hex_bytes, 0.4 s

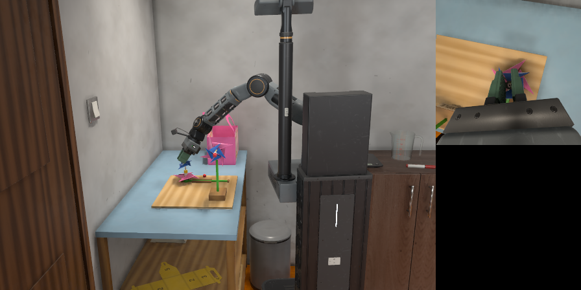R -188 572 1835, -55 82 -13, -26 -2 97, 14. Base. Camera 700, -1 27 96, 100 3 0

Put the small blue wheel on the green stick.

7EF7F584B81585F7FEFF5800800800
